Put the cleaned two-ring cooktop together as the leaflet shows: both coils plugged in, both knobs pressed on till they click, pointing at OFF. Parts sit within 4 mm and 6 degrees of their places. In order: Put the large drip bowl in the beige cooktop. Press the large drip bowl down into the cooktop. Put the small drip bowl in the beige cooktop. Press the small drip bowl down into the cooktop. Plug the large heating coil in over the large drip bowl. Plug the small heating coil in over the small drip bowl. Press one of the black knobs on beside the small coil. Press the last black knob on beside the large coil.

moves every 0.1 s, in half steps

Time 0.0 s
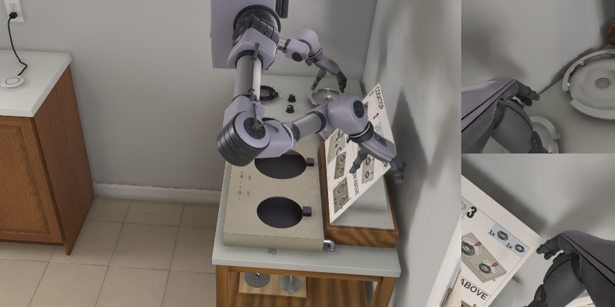C538 R599723524500600500600500492096t515488623i526605624m505606625r484606622l460602603e507664479 L600769712500600500400500508096t515512623i526395624m505394625r484394622l460398603e498703732

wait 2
Lr501511501l500502501
Lr504542494l505524507
Lr505563467l511553495
Lr504552447l512561467
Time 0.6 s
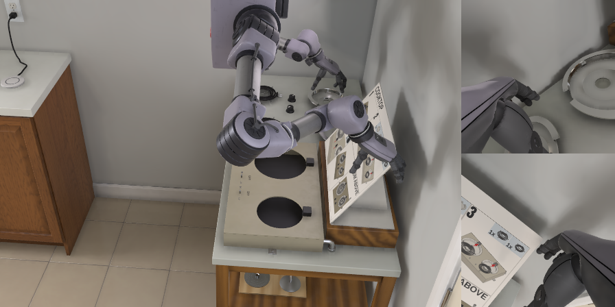C538 R599723524500600500600500492096t515488623i526605624m505606625r484606622l460602603e507664479 L600769712500600500400500508096t515512623i526395624m505394625r488436614l466424610e498703732

Lr501524456l507540453
Lr500504478l502511465
Lr500501493l499498484
Lr500500495l500499494
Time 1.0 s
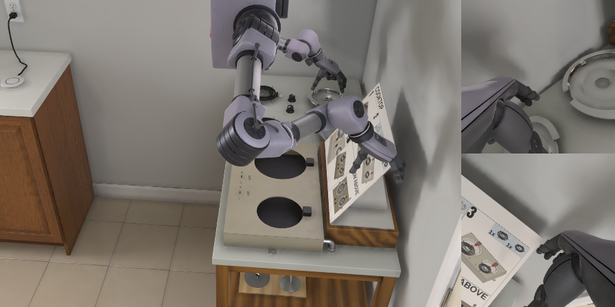C538 R599723524500600500600500492096t515488623i526605624m505606625r484606622l460602603e507664479 L600769712500600500400500508096t515512623i526395624m505394625r489461570l473462563e498703732

R490512487495502506500 L508506506500486503500t500497501i500503501m500504500
R474528468489506514500 L516516515500464507500t500493501i499507501m500507500
R458542456485508524500 L527526520497446510500t500490501i499510501m500510500l500500499
R445550457484508528500e479530512 L531532528499436512500t500489501i499510500m500511500
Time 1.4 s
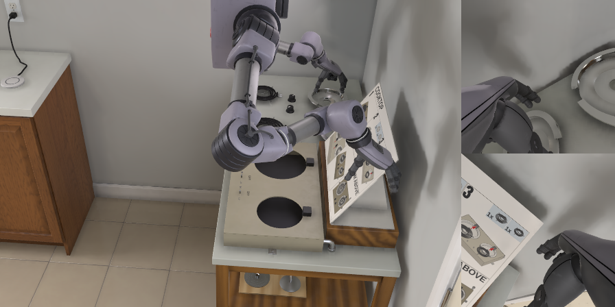C538 R594728519491599495599508488096t515488623i526605624m505606625r484606622l460602603e504669480 L603772715496600499401495487089t515506624i525402626m505401625r489460566l473463560e501711724

R429556458484504535500e471546519 L535532526499434512500t500489500i499510500m500511500
R411564466486500542500e465550524 L529528524497438510500t500489500i499510500m500511500
R396568485493490550500e470528517 L520518520497456508500t500489500i499511500m500511500
R390566504502478551500e464542525 L511510508499480504500t500489500i499510500m500511500
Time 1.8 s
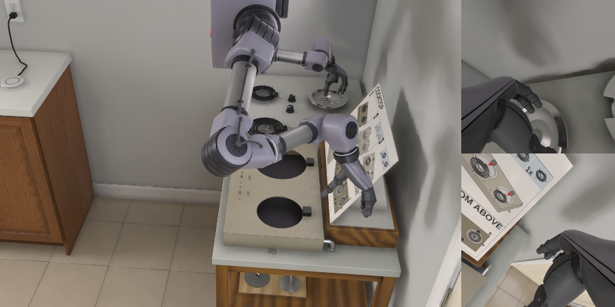C538 R575741512463592485593535487096t515488623i526605624m505606625r484606622l460602603e497677484 L609778720490599493415488448063t515492625i524415626m505414625r489460566l473462560e510721713

R395562531514466545500e452560542 Lt500489500i499510500m500511500
R405558561527456537500e446574557 L499500502t500490500i499510500m500511500
R421552586538448523500e443570567 Lt500491500i500505500m500505500
R442544609550442507500 Lt500498500i500505500m500504500
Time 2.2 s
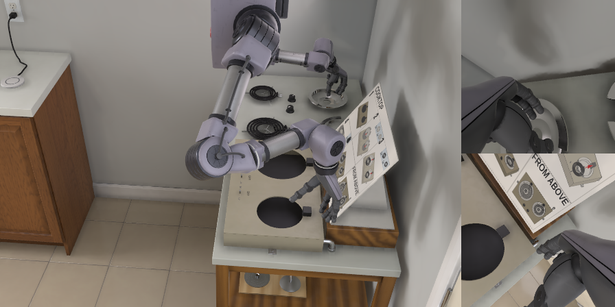C538 R555753523445582485579557521096t515488623i526605624m505606625r484606622l460602603e486691495 L609778720489599493416487447038t515480625i523427626m505427625r489460566l473462559e511722712

R467534622556442489500 Lt500497500m500502500
R487526632559444471500 Lt500495499i500506499m500504499r500500499
R510516632557452457500 Lt500499500i500501500m500501500r500499500
R528508627553460445500 Lt500499500
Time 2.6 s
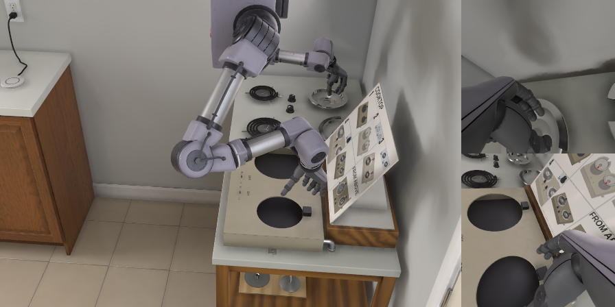C538 R551759550463593500568527569096t515488623i526605624m505606625r484606622l460602603e475704514 L609778720489599493416487447030t515476624i522431625m505430625r489460566l473462559e511722712

R545500618546470437500 Lt500501500i500498500
R550498604538482436500
R552498588530490440500 Lr500501500
R550502577522496444500
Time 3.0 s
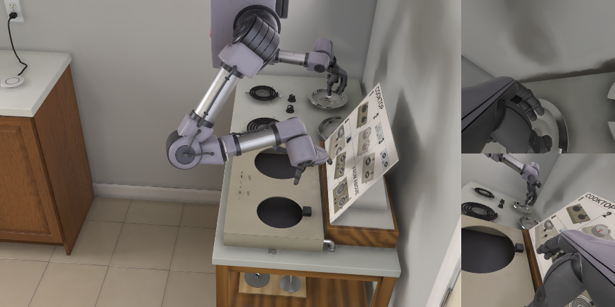C538 R562759572503597524556479580096t515488623i526605624m505606625r484606622l460602603e469713537 L609778720489599493416487447033t515477624i523429625m505429625r489459566l473462559e511722712

R544504562514500454500
R533506549511504466500
R522504531507504478500
hold
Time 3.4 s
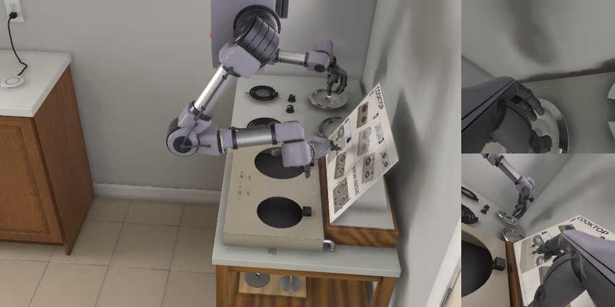C538 R570760583529591531548458577096t515488623i526605624m505606625r484606622l460602603e468717555 L609778720489599493416487447033t515477624i523429625m505429625r489460566l473462559e511722712

hold
hold
hold
B500499500
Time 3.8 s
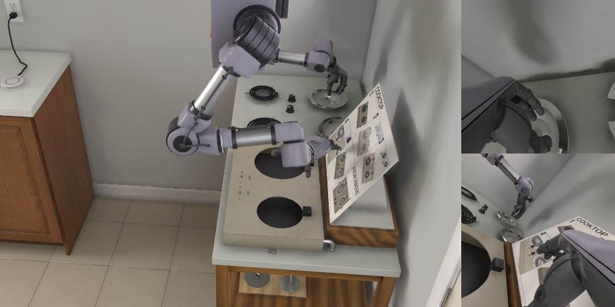C538 R571760584530590531548458577096t515488623i526605624m505606625r484606622l460602603e467717556 L609778720489599493416487447033t515477624i523429625m505429625r489460566l473462559e511722712

B499494502
B496484505
B493472508
B491462511
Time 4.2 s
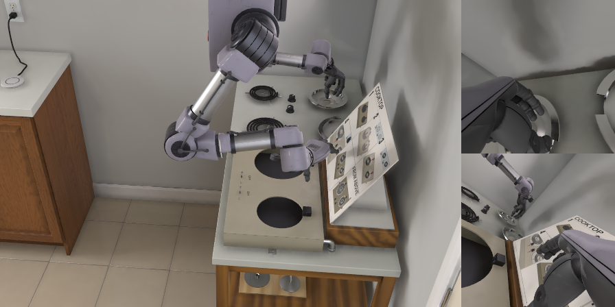C538 R569760577529590532547458578096t515488623i526605624m505606625r484606622l460602603e466717549 L605778714489599493417487445033t515477624i523429625m505429625r489460566l473462559e508722706

B489453514
B488445517
B486438519
B485434520
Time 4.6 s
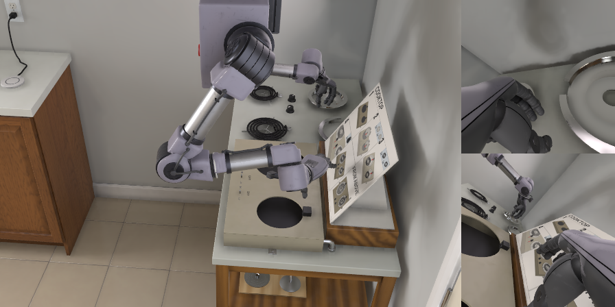C538 R564760556527590533543458580096t515488623i526605624m505606625r484606622l460602603e463717526 L593778695490599492420487441033t515477624i523429625m505429625r489460566l473462559e497722684

B485433520
B485433520
B486433520
B486436519
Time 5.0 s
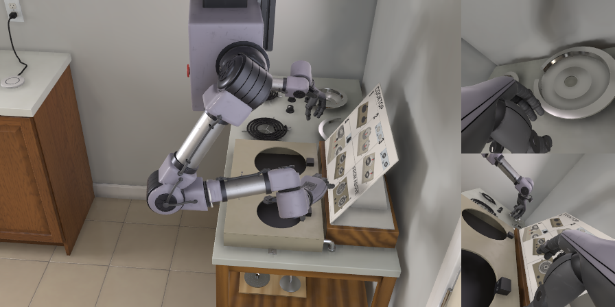C538 R559760532525590535538458582096t515488623i526605624m505606625r484606622l460602603e460717496 L580778673490599492424487437033t515477624i523429625m505429625r489460566l473462559e485722656

R502500501 B487440518
B488449515
B490457513
B492467510
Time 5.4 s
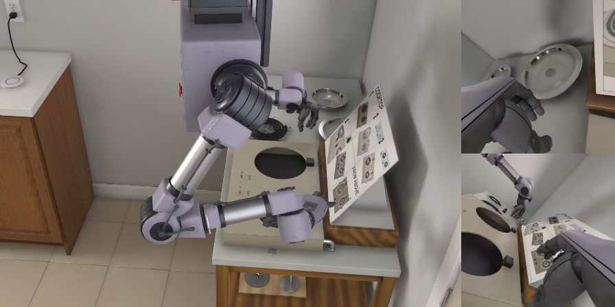C538 R556760514524590535535458584096t515488623i526605624m505606625r484606622l460602603e459717472 L571779655491599491426487434033t515477624i523429625m505429625r489460566l473462559e477722633

B495477507
B497488503
hold
hold
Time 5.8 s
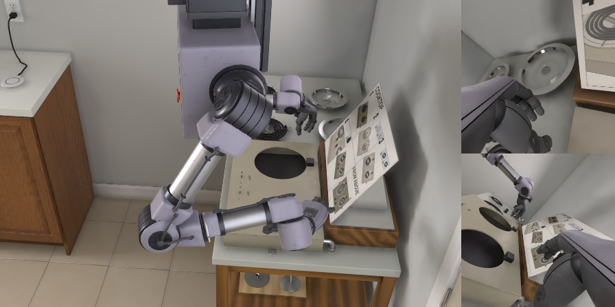C538 R556760510524590536534458584096t515488623i526605624m505606625r484606622l460602603e459717465 L570778651491599491427487433033t515477624i523429625m505429625r489460566l473462559e475722626

hold
hold
hold
hold
